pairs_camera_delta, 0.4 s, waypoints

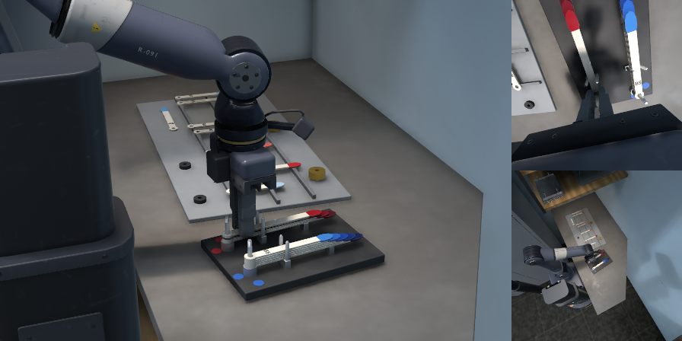R -17 73 1171, 1 90 43, 44 38 -81, 11. Base. Camera 1402, -1 -90 -43

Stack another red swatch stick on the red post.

position x=+0 y=+3 z=+2 rotation rx=+0.1 ry=-0.1 rz=-0.1 grip=-11 | base forward=+0 left=+0 turn_left=+0.0
